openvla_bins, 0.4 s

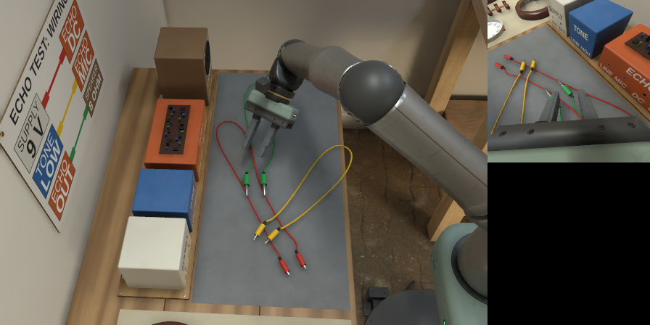R 25 -34 1177, -40 90 20, -82 -45 36, 32. Camera 1013, -3 -59 -81

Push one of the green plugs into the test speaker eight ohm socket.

123 136 137 128 111 107 55
